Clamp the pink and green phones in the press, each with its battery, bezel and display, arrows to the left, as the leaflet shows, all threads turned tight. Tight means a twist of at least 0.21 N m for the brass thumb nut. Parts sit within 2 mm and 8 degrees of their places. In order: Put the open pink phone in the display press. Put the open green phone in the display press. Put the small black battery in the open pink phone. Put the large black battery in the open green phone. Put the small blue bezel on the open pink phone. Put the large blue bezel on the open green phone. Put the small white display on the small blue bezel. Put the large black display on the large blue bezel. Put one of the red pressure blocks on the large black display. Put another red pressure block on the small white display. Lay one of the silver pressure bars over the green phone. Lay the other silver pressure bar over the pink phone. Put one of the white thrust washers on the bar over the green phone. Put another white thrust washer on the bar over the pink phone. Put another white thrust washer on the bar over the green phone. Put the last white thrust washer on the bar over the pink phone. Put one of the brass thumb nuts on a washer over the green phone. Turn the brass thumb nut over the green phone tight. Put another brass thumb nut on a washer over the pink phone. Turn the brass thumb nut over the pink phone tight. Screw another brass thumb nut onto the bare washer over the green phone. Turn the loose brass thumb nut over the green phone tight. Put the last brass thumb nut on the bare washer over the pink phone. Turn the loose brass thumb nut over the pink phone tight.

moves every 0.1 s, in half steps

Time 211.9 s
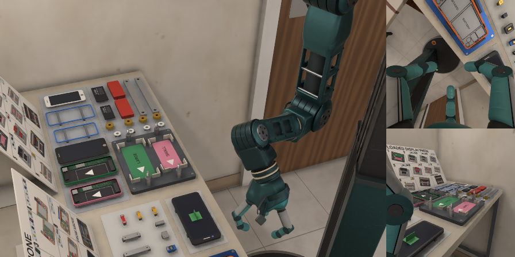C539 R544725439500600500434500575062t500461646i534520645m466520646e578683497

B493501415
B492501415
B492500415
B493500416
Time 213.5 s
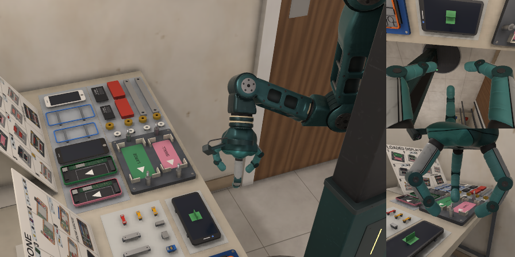C539 R532724480500600500507500600062t500461646i534520645m466520646e597683497

B499500486
R500500500500498500500 B500500494
B504500499
B512500501
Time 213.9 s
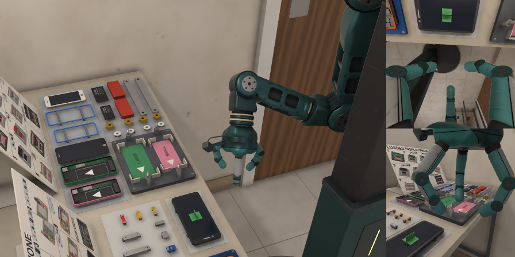C539 R532724482500600500509500600062t500461646i534520645m466520646e598683497

B523500502
B534500502
B544500502
B552500502
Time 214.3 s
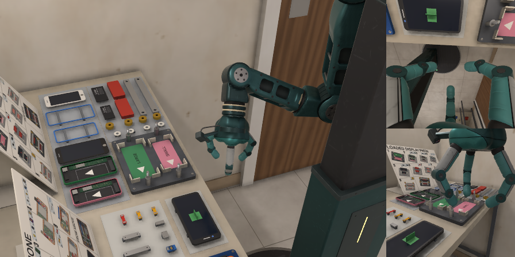C539 R527724494500600500509500600062t500461646i534520645m466520646e592683509

B559500502
B563500501
B566500501
B568500501
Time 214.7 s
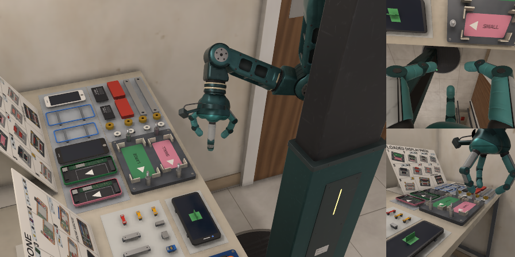C539 R516724518500600500509500600062t500461646i534520645m466520646e581683533

B568500500
B566500500
B562500500
B557500500
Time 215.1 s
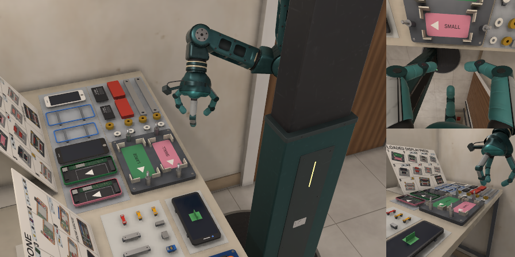C539 R504725545500600500509500600062t500461646i534520645m466520646e569683559

B549500500
B541500500
B531500500
B521500500
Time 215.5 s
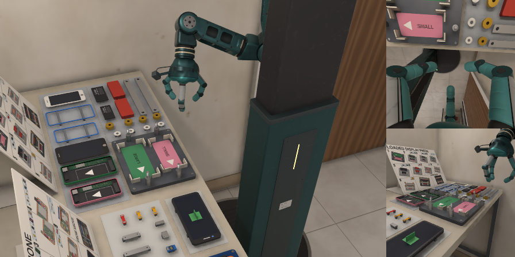C539 R496725561500600500509500600062t500461646i534520645m466520646e561683576

B510500500
B505500505
B508500515
B516501530
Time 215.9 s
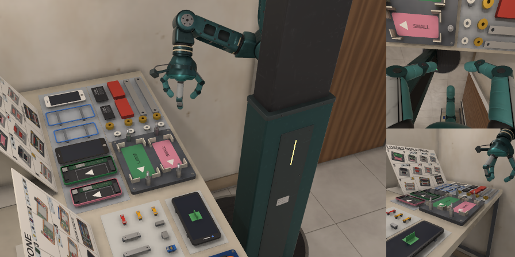C539 R495724563500600500507500600062t500461646i534520645m466520646e559683579

R498500503 B524501545
B531502557
B536502565
R497500500 B538503571
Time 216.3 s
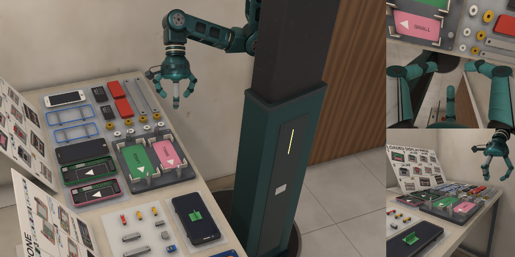C539 R489724563500600500491500600062t500461646i534520645m466520646e550683590

B539503574
B539503573
B537503567
B533502560
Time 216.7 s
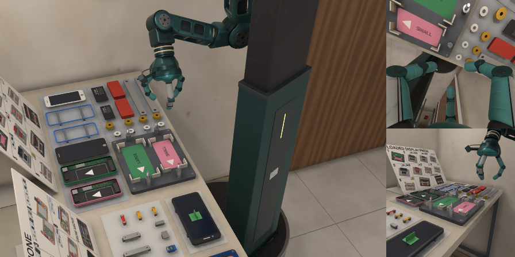C539 R481724561500600500470500595062t500461646i534520645m466520646e536683601

B528502550
R501500498 B521501538
B513501524
B506501510
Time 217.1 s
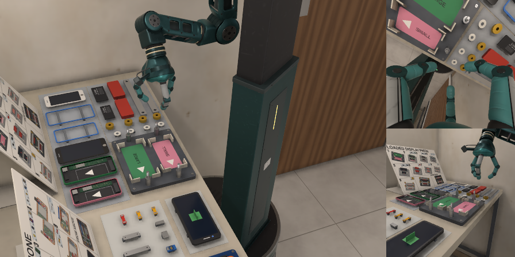C539 R477724560500600500458500591062t500461646i534520645m466520646e526683606

R504500498
hold
hold
R499500502
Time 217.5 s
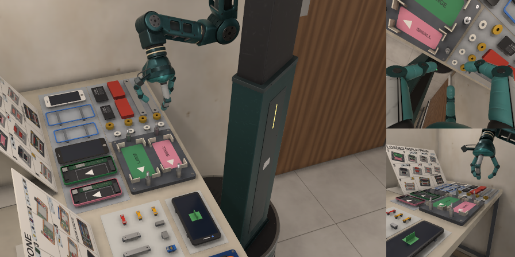C539 R477724560500600500458500591062t500461646i534520645m466520646e526683606

hold
hold
hold
hold
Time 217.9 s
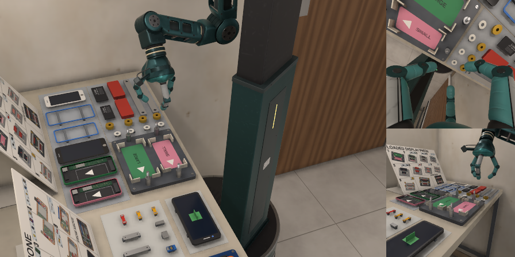C539 R477725560500600500458500591062t500461646i534520645m466520646e526683606

R496502492500502500500 B500500500
R488504479499506502500
R473508450498512503500
R461512423498518506500
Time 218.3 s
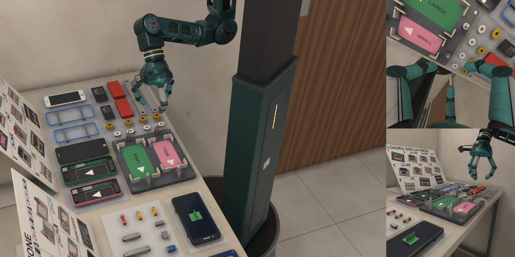C539 R474725555499600500462500593062t500461646i534520645m466520646e523683605

R452514404498522506500
R448514396495524506500
R445514394494526508500
R447516395494526508500
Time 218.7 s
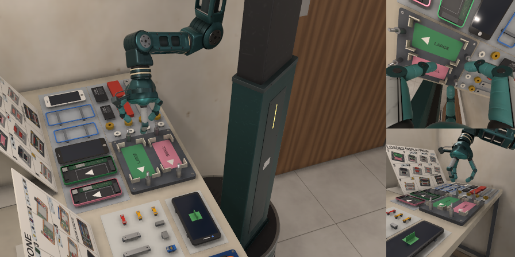C539 R463729534494600499479500598062t500461646i534520645m466520646e511682595

R447516395492526507500
R445516394492526507500
R445524394492526507500
R448536396492524507500
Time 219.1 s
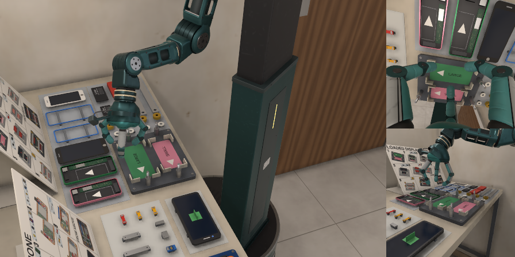C539 R452733511490599496498504600062t500461646i534520645m466520646e500678580

R455548411492520507500
R461554428492518507500
R470554443494514505500
R479542462496510505500
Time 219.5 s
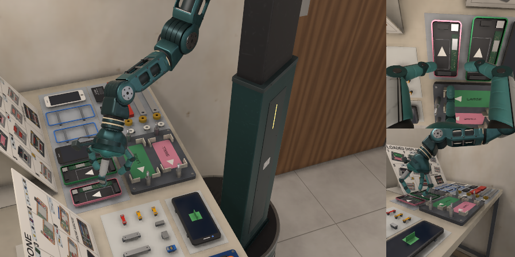C539 R443744494486599494511507599062t500461646i534520645m466520646e492669565

R488528479498506503500
R494514491
hold
hold
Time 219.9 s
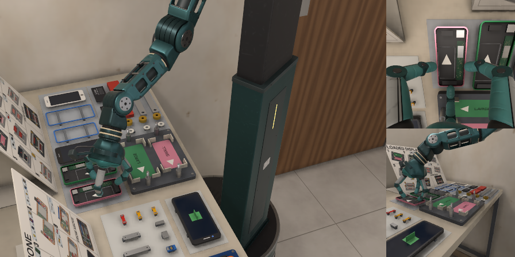C539 R442748491484599494513508599062t500461646i534520645m466520646e489666561

hold
hold
Rt500490506i504502503m506496503
hold
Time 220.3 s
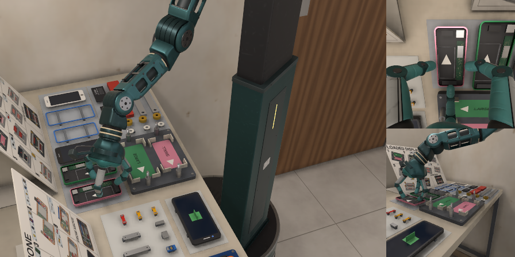C539 R442748491484599494513509599065t500455649i536521647m468518648e489666561

Rt500491505i504502503m508495501
Rt500495502i504502503m510494499
Ri504502503m511494498
Ri504502502m510494498
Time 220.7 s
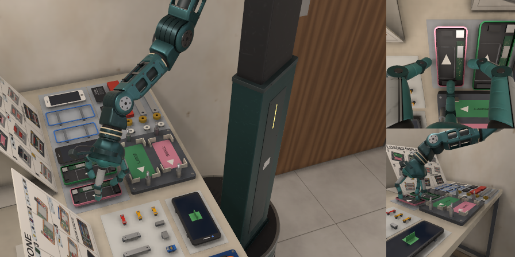C539 R442748491484599494513509599065t500448653i541524651m480512647e489666561

Ri504503502m510494497
Rm510494497
Rm510494497
Rm510494496
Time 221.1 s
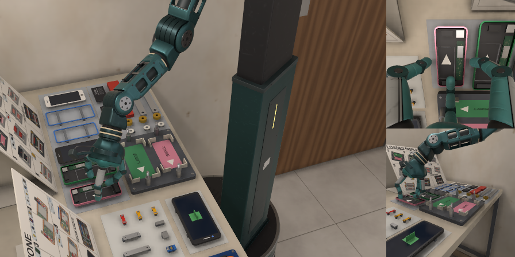C539 R442748491484599494513509599059t500448653i545526652m492505644e489666561

Rm510494496
Rm510494495
Rm507496499
Rm509495494
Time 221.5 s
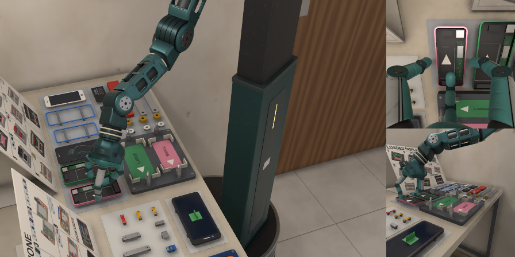C539 R442748491484599494513509599054t500448653i545526652m502499640e489666561

Rm508495494
hold
hold
hold
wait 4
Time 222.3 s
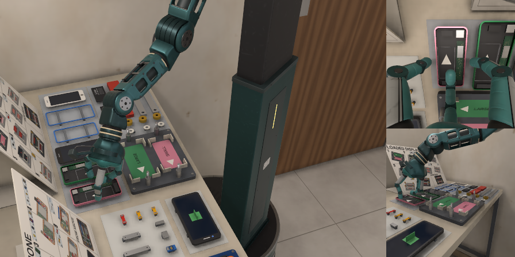C539 R442748491484599494513509599060t500448653i545526652m509495634e489666561

R502508501
R500516503
R500522500
R500524500
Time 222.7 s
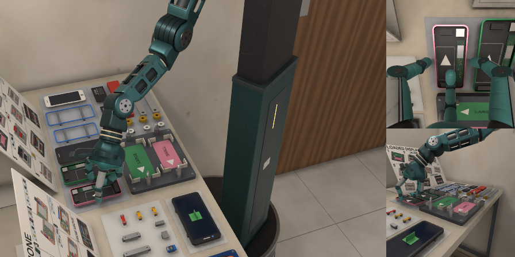C539 R442751491484599494513509599060t500448653i545526652m509495634e488664559

R502518501
R499510502
hold
R500500500
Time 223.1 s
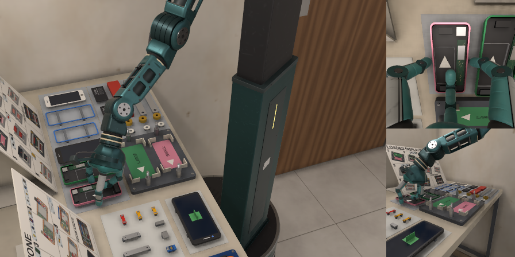C539 R442753491484599494513509599060t500448653i545526652m509495634e486662557

hold
hold
Rt500508500i494496500
hold
Rt500506500
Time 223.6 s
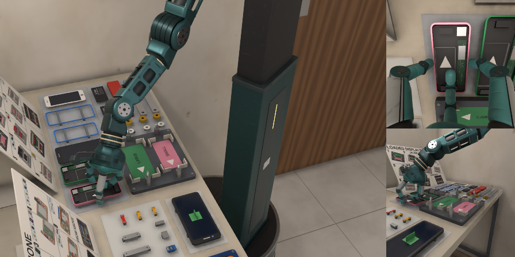C539 R442753491484599494513509599053t500454653i541524653m509495634e486662557

Rt500504500i496498500
Rt500505499i494497500
Rt500506499i492495500
Rt500507498i490494499
Rt500508499i489494499
Ri488493498
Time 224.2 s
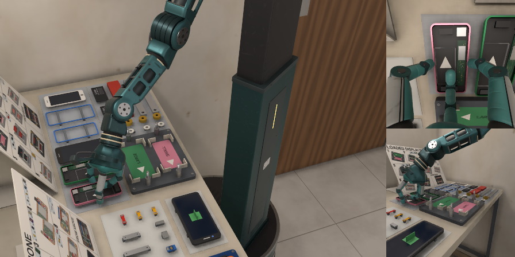C539 R442753491484599494513509599051t500455652i540523653m509495634e486662557

hold
hold
R500490500
R502476501
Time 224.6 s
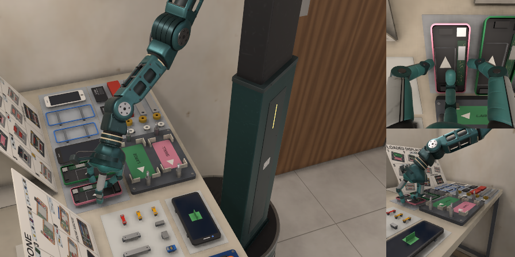C539 R442752491484599494513509599051t500455653i539523653m509495634e487663558

R507456508499492502500
R514440515500484500500
R524434528500474500500
R539434544500458500500
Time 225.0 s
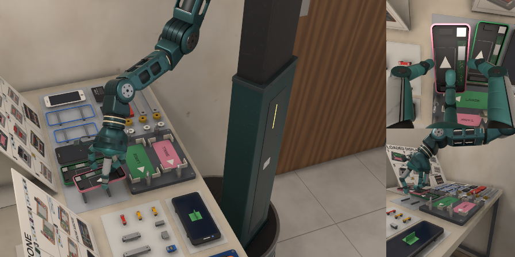C539 R446739496485598491498509600051t500455653i539523653m509495634e493671568

R553442560500442500500
R561462569500430500500
R566484572501424498500
R567496573501424498500
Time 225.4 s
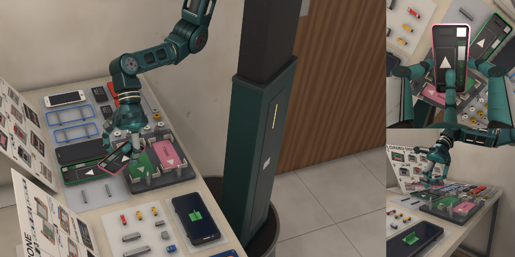C539 R459732510491598485450509586051t500455653i539523653m509495634e500678581

R566500572501424498500
R566504572501424498500
R566512572501424498500
R564534571501424498500
